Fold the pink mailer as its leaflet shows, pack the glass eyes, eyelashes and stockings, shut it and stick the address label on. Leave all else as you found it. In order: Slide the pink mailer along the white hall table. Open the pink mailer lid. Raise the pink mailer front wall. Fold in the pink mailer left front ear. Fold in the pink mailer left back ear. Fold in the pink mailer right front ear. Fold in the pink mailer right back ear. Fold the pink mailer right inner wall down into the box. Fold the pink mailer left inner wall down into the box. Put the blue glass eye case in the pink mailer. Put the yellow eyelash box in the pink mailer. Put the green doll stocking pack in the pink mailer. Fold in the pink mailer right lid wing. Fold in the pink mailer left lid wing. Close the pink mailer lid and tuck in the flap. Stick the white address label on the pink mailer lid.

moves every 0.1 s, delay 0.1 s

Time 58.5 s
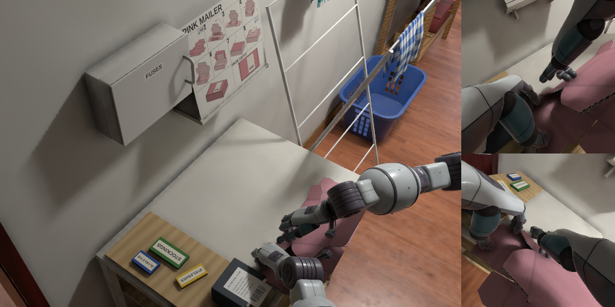C546 R559811462515598490417518553000t584618598i534601630m507607639e674775503 L535819439508599513568504426066t521486653i530399655m506399655e566766299

Rm500501501 Lt501500501
hold
hold
R499505500
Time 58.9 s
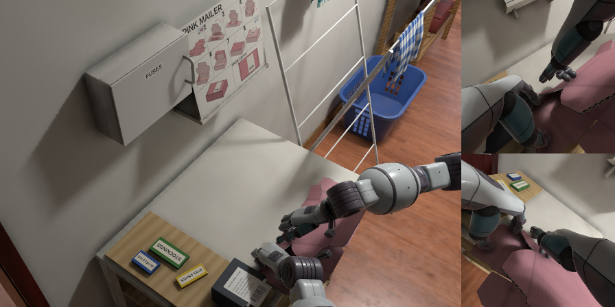C546 R558811462515598490417518553000t584618598i534601630m507606638e674775503 L535819439509599512567503426066t521485653i530399655m506398654e566766299

R499506500m499501501
Lm500500501
R500505500
hold
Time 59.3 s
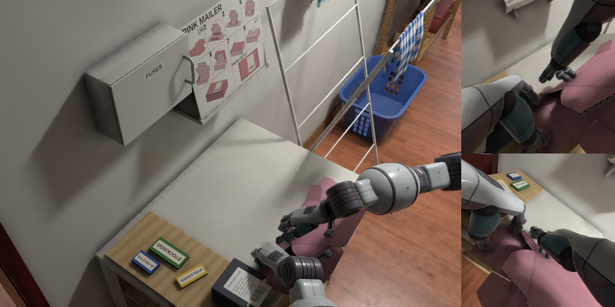C546 R558812462515598490417518553000t584618598i534601630m507605637e674775503 L535819439509599512567503426066t521485653i530399655m506399655e566766299

hold
R500505500
hold
R500505501
R500506501m500503502 Lt501500500
hold
Rm500504503
R499506500
R499506501 Lm500499500
hold
Rm500506503
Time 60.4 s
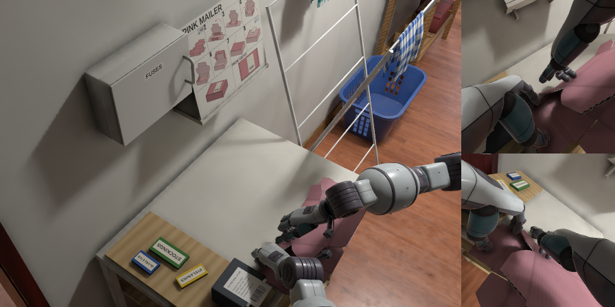C546 R558812463515598490417518553000t584618598i534601630m507603637e674775503 L535819439508599512567504426066t521485653i530399655m506398654e566766299

R499506501 Lm499500500
hold
Rm499507504
R499507501m499508504 Lm500501500
hold
Rm499509504
Rm500510504
R499506501
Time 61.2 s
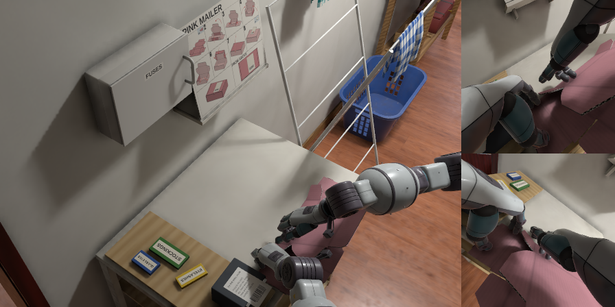C546 R558812463515598490417518553000t584618598i534601630m507602637e674775503 L535819439509599512567503426066t521485653i530399655m506398654e566766299

Rm500511504
Rm500511504
Lm500501501
R500505500m500501501 Lm500501501
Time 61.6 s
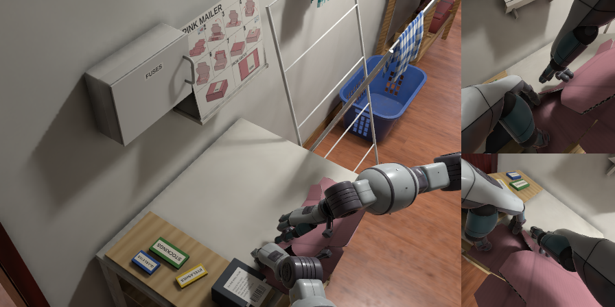C546 R557813463515598490417518553000t584618598i534601630m507612639e674775503 L535819439509599512567503426066t521486653i530399655m506399654e566766299

Rm500499501 Lt501499501
R499505500m500498500
Rm500496500
Rm500495500
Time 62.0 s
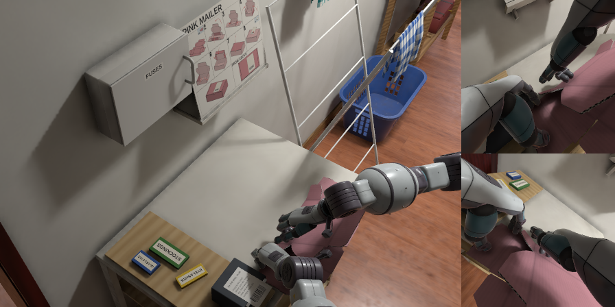C546 R557813463515598490417518553000t584618598i534601630m507611639e674775503 L535819439508599512567503426066t521486653i530399655m506399655e566766299

Rm500495500
R500504500m500494500
Rm500494500
R500504499m500493500 Lt501498501
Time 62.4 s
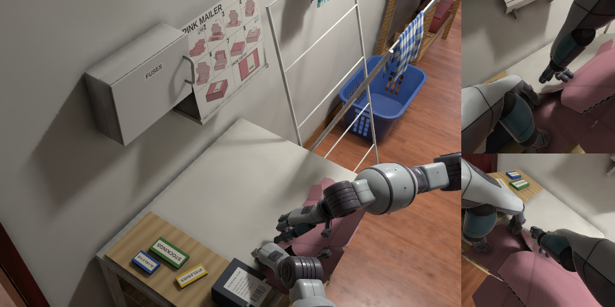C546 R557813464516598490417518553000t584618598i534601630m507609638e674775503 L535819439509599512567503426066t521486653i530399655m506399655e566766299

R500504499499500499500
Rm500494499
R500504499 Lt502498500m499500500
Rm500496500
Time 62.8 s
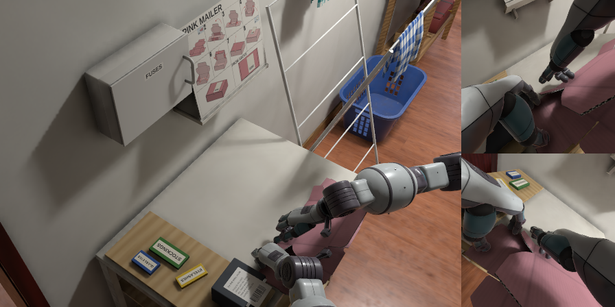C546 R557813464516598490417519553000t584618598i534601630m507605637e673775503 L535819439509599512567503426066t521486654i530399655m506399655e566766299

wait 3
R501504499 Lm499499501
Lt502497501
Rm501498501
R500505499 Lt502497500
hold
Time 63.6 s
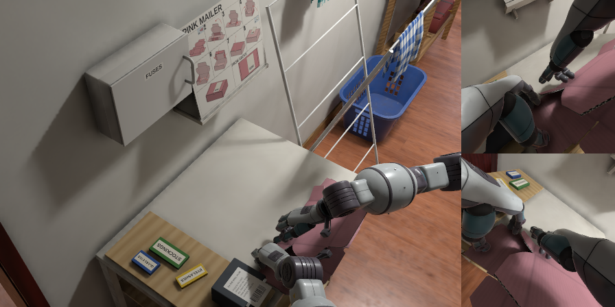C546 R556814464516598490417519553000t584618598i534601630m507604637e673775503 L535819439509599512567503426066t521486654i530399655m506399655e566766299

hold
R500505499m500499501 Lm500499500
Rm500500501
Lt503497501
R500505499m500501502
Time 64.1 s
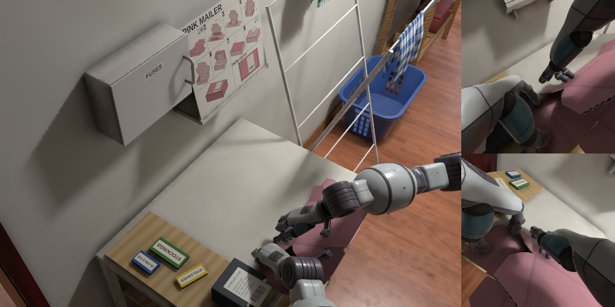C546 R556814464516598490417519553000t584618598i534601630m507603636e673775503 L535819439509599512567503426066t521486653i530399655m506398654e566766299

hold
R500505499m500502502
R500506499
Rm500503503
hold
Rm500503503 Lt502497500m499500501
Rm500503503
R500504499m500504503
R503499498499501499500e502498503
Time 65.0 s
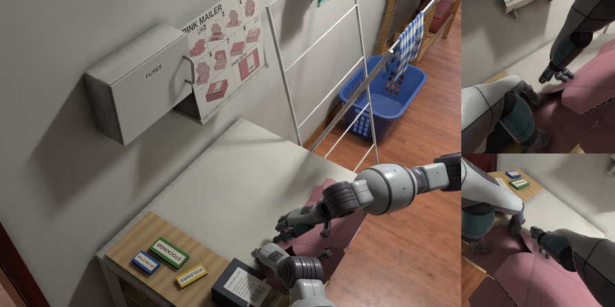C546 R556814464515598490417518553000t584618598i534601630m507604637e674775503 L535819439509599512567503426066t521485653i530399655m506399654e566766299

R507492496500501501500
R511485495501501502500
R516481493502502503500m500498500 Lt503496501
R522476493504501505500m500497499
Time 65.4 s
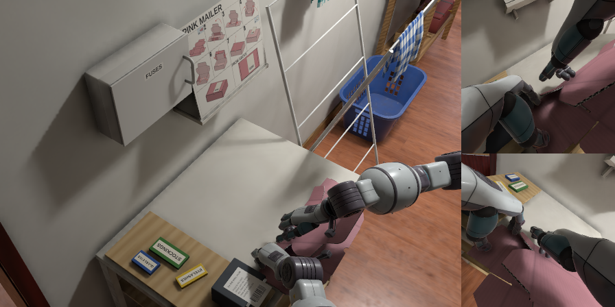C546 R559810462513599491417516554000t584618598i534601630m507609640e675774504 L535819439508599512567504426066t521486653i530399655m506399654e566766299

R527474493505500507500m500497499
R525470497505500506500m500497499 Lt503496501
R520468502504500505500m500497499e512492512
R510466508503500504500m500498499e504489514 L500516499
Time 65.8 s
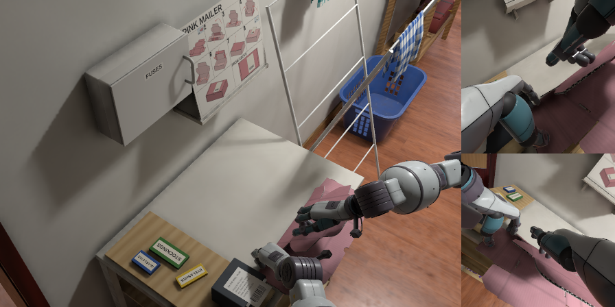C546 R569798460503600498417504556000t584618598i534601630m507606639e684774507 L535819439509599512567503426066t521485653i530399655m506399655e566766299

R501467513502500503500e497489512
R491467516502500502500m500499499e489488511
R485467519502498502500m500500499e486486513 Lt502496500m500499500
R484465523502490503500e495479521
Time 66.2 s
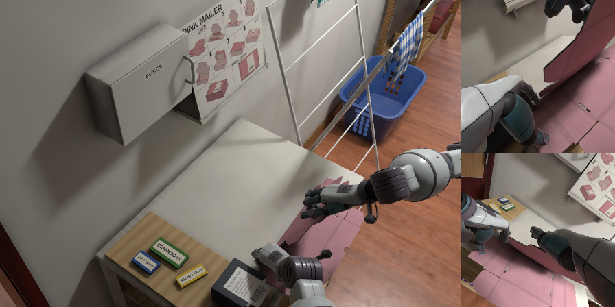C546 R571783465496600502417496556000t584618598i534601630m507604638e683769512 L535819439509599512567503426066t522485654i530399655m506399655e566766299

R487466525501482503500m500501500e508471529
R493470524500475503500
R499476521499471502500
R501480519499470501500
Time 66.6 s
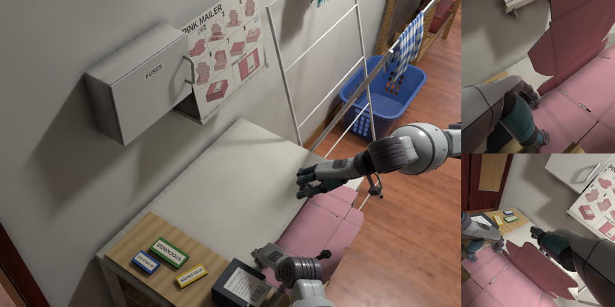C546 R566767474492600503406491534000t584618598i534601630m507605637e685758523 L535819439509599512567503426066t522485653i530399655m506399654e566766299

R501481518498470501500
R501483517498471501500
R501485516498473501500
R500489512498480501500
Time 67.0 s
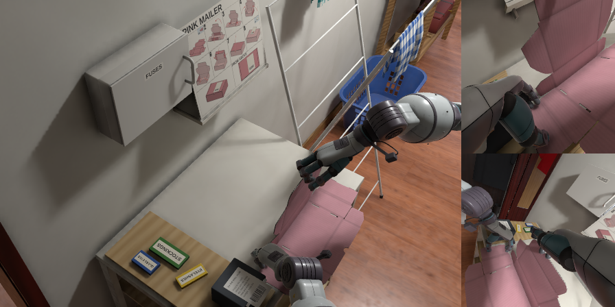C546 R567759481490600500401490489000t584618598i534601630m507605637e695743535 L535819439509599512567503426066t522485653i530399655m506398654e566766299

R499494508498488501500 Lt501496500m499500501
R498499504
R498501502499499500500
hold
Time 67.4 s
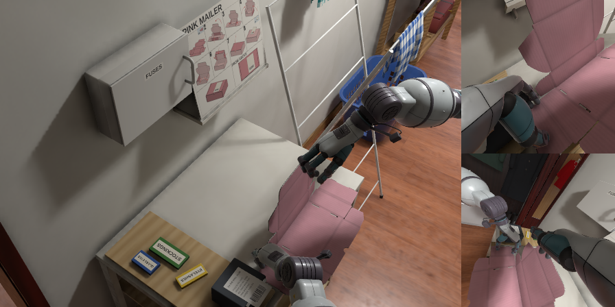C546 R568755485489599497405489469000t584618598i534601630m507605637e697738538 L535819439509599512567503426066t521485653i530399655m506399654e566766299

hold
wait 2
R497503501
R496503501 Lm500500501
hold
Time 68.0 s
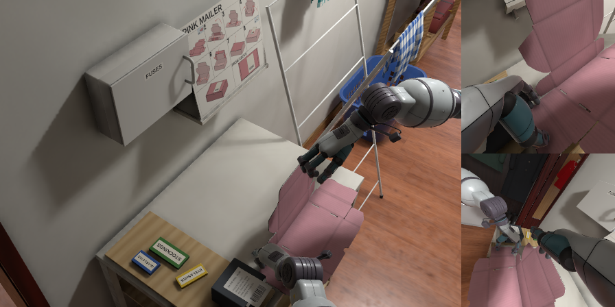C546 R568755485489599496406488469000t584618598i534601630m507605637e698738538 L535819439508599512567504426066t521486653i530399655m505399655e566766299

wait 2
Rt501499501i499500502
Rt512481512i499504511m500502503
Rt511444536i498515522m500507508
Rt483409551i498528519m499514513
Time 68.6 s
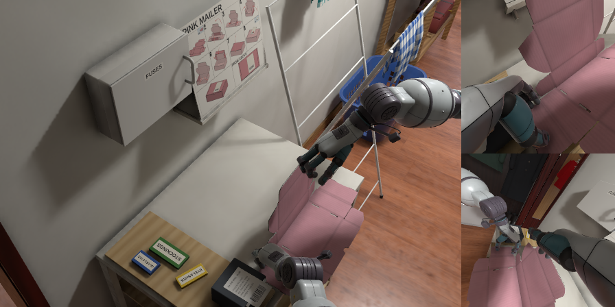C546 R567755485489599496406488469000t591607606i533605638m507607639e697738537 L535819439508599513567504426066t522486653i530399655m506399655e566766299

Rt432392540i498523509m499520513 Lm500499500
Rt434428521i498509502m499513508
Rt454459501i499500501m500507503 Lt501495501
Rt484484496m500504501
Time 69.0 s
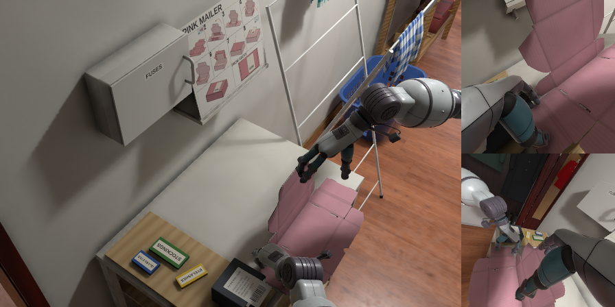C546 R567755485489599496406488469106t540502656i530631653m506626654e697738537 L535819439508599512567503426066t522485653i530399655m506398654e566766299

Rt492492497
hold
R499502501500498499500t497505501i500498501m500496500 L500513499t500496500i500503500m500503500
R499502501501494499500t499509501i500494501m500492500 L501505499t500494500i500506500m500506500
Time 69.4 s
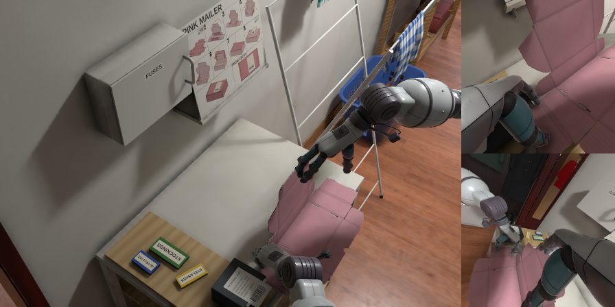C546 R567755485489599496406488469119t523487652i530629654m506630655e697738537 L535819439509599512568503426066t522485654i530399655m506398654e566766299

R500502502503489500500t500512501i500491501m500490500 L502495499502500502500t500491500i500509500m500510500
R503502502505481500500t500511500i500491500m500489500 L504482498502502503500t500490500i500505500m500511500
R507504502506475500500t500510500i500491500m500489500 L509474496502507505500t500496500i500505500m500505500
R507511502507473499500t500510500i500490500m500489500 L517480494501514509500t500497500i500504500m500503500
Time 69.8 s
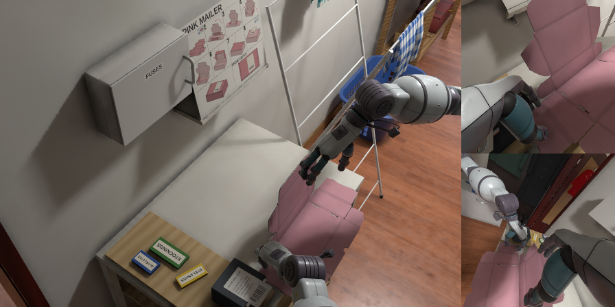C546 R568756486490599500415492448096t522501653i530618655m506617654e696736539 L536813439506599513565506425047t522476654i530407655m506409654e566765297

R505520502507476500500t500511500i500490500m500490500 L523490492499519512500t500494498i500506499m500502499
R502532503506483501500t500511500i500489500m500490500 L526497490499523514500t500500499i500501500m500501500e492479481
R500544504505488502500t500511500i500490500m500489500 L527500490499525516500t499500500e491478480
R498556504506490502500t500510500i500489500m500489500e505515493 L527501490499526516500t500501501
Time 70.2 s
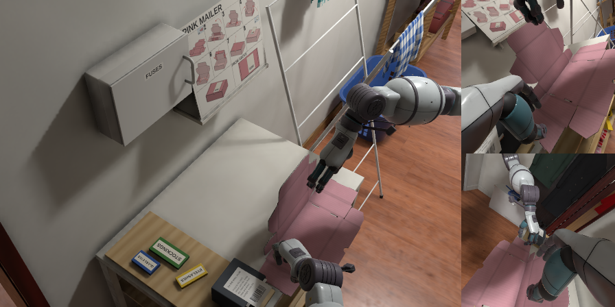C546 R570766487487599507435497424069t521514653i530605655m506604655e695736539 L545808435490599513538516409041t522473653i530412654m506411654e563757290

R497562504506492503500t500509500i500489500m500489500e505516491 L528502490499526515500
R496564505504495502500t500508500i500490500m500495500 L527502489499526516500
R495565505502497501500t500501500i500495500m500495500 L527503488499525516500
R494561505t500502500i500497500 L527502489499525516500
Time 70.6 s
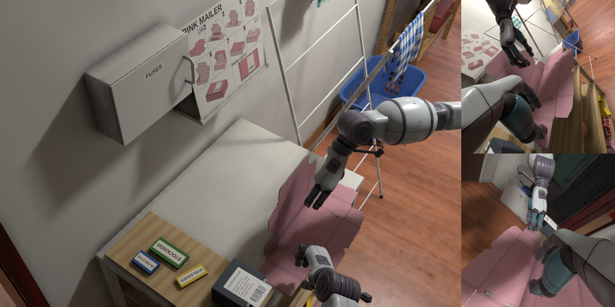C546 R568792490484598513444501417046t521525653i530591655m506593655e696743535 L556808431471594519496518402042t522473653i530411655m506411654e560748283

R494553504t500502499i500496499 L528504490499525516500
R496538503t500499500i500499500 L530507492499524517500
R498522501t500499500i500499500 L532512496501522519500
R500510501t500506499i500496499m500497499 L536518501504518522500
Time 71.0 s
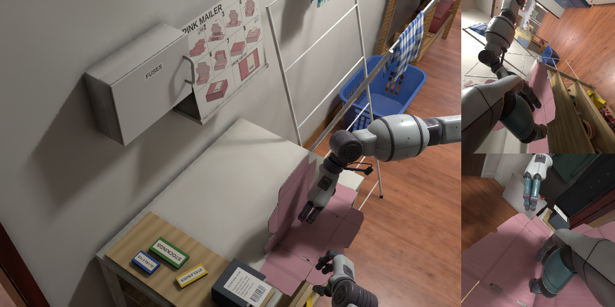C546 R565812492483598513444501417043t521525653i530589655m506590655e695751530 L568810428455584532457511410042t522473653i530411655m506411654e558742279

Rt500501500i500501500m500499500 L537524506507513522500
Ri500502500 L533526512509507520500
Rt500498501 L529526515510502517500
L523523513509500513500
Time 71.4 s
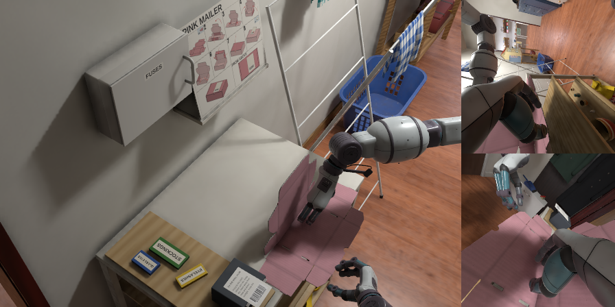C546 R565813492483598513444501417041t521527653i530589654m506589654e695752529 L582818433438562548441503420042t522473653i530411655m506411654e571755278

L517518509507499510500
L509510505504499506500
hold
L499501500
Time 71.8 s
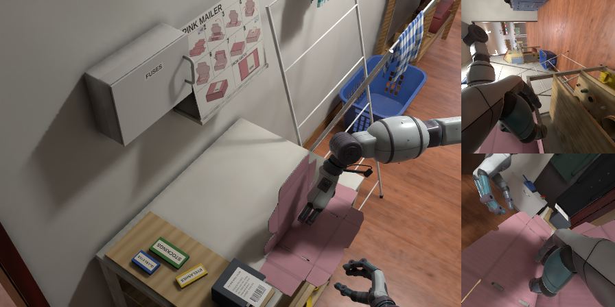C546 R565813492483598513444501417042t521527653i530589654m506589654e695752529 L588824437431549552441503419042t522473653i530411655m506411654e591769278

L500502500
hold
hold
R501500499
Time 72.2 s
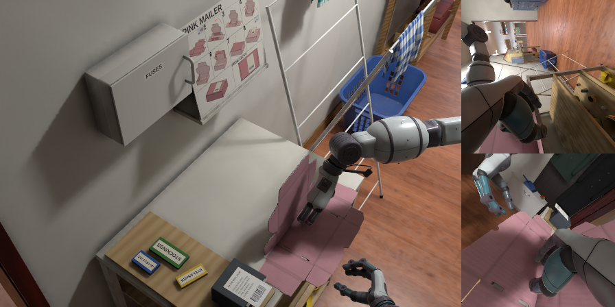C546 R565813492483598513444501417042t521527653i530589654m506589654e695752529 L588824437431550552441503419042t522473653i530411655m506411654e591769278

R502499499
L501500500
L501500500
hold
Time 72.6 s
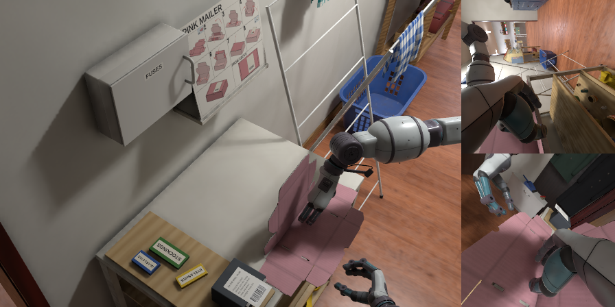C546 R566813492483598513444501417042t521527653i530589654m506589654e696752529 L588824437431550552441503419042t522473653i530411655m506411654e591769278

hold
R500505500 L499508500
R500510500 L498516501501500501500
R501514500 L497520502502500502500
R501515500 L494520503501500502500
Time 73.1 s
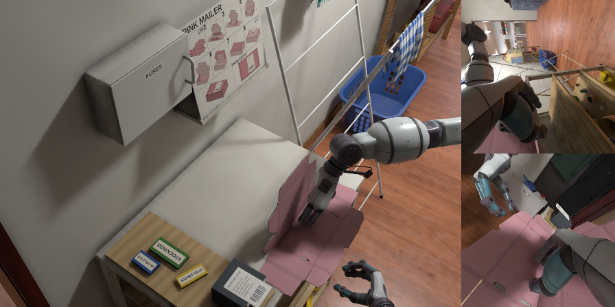C546 R566815492483598513444501417042t521527653i530589654m506589654e696752529 L587827437430549552441503419042t522473653i530411655m506411654e594771278

R501514499 L490514506
R501516500 L486507510
R501516501 L485499511
Ri501503502 L487493509
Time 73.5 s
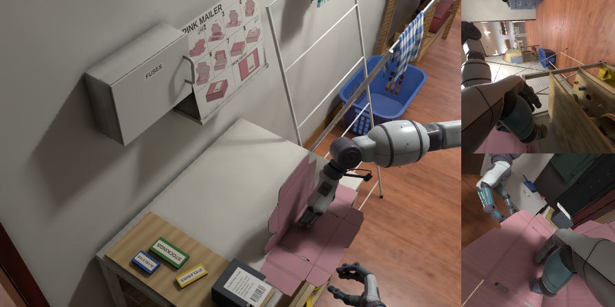C546 R565818491482598512444500417041t521526653i529587653m506589654e696754527 L583833439429547553441503419042t522473653i530411655m506411654e596774281

L491484506499500498500
Ri502504502 L495478504497499496500e465485505
R501516502i502505502 L495473505495498494500e457482510
Rt501501500 L493471507492497492500e456482515
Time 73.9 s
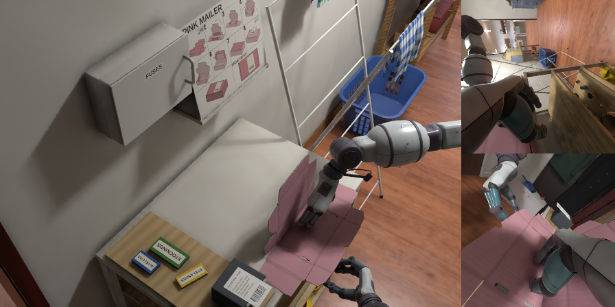C546 R565818491482598511444499417041t521526653i529587654m506589654e696754527 L580828441430550551442503419042t522473653i530411655m506411654e586771284

Ri502506502 L490471509489496489500m499500500e454483522
L486472512487495487500e453483530
Rt500502499i502507502 L482475515485495485500m498500500
L478478518484495484500
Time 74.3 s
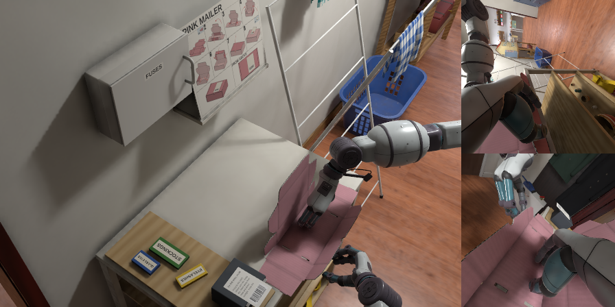C546 R565817491482598511444499417041t521526653i529587654m506589654e696754527 L578817443437567539446498416041t522473653i530411655m507411654e567763293

Ri502508503 L475483520484495485500
Ri502509503 L474489520485496486500
Rt500499501 L475496519488497489500m499499501
Ri502510502 L476503517491498492500
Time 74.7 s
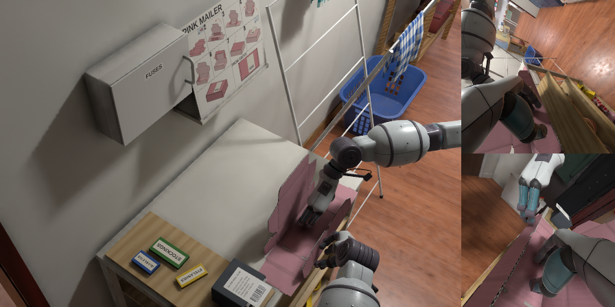C546 R565817491481598511444498417039t522528653i530586654m506589654e696754527 L570811449452586518450489414041t522473653i530411655m506412654e551757310

Ri502510502 L482508513495498494500
Ri502511502 L487509509497499496500m499498501
L488510506498499498500m499495502
Rt500499500i503511502 L488511505
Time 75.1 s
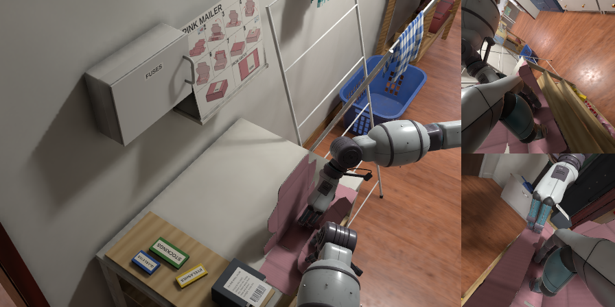C546 R565817491481598511444498417040t521527653i530587655m506589654e696754527 L565813453459591510449487415040t522473653i530411655m506414653e546755318

Ri503511502 L489511503m499492504
Lm499491505
Ri503512502 L490509502498498499500m499489506
L490509502m499488506
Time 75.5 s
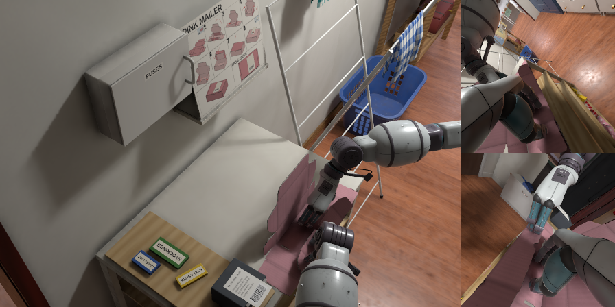C546 R565817492481597511444498417041t521527653i529588655m506589654e697754527 L564814454460591510449487415039t522473653i530411655m506416651e546755318

Ri503512501 Lm499487507
Lt500501500m499486507
Ri503513501 Lm499485507
Rt500499500 Lm499483507
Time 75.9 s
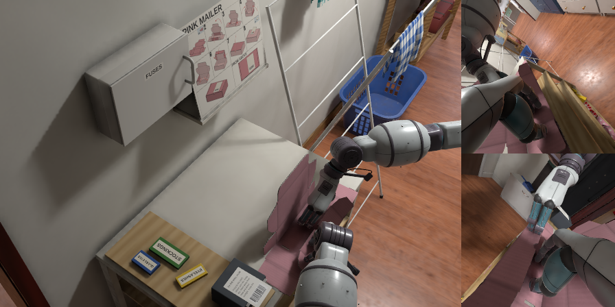C546 R565817492481598511444498417041t521527653i530589654m506589654e697754527 L564814454461592510449488415039t522472653i530411655m506416652e546755318

Ri504512502 L492510502m499482507
Lm498482507
Lm498481507
Rt500499500 Lm498480507
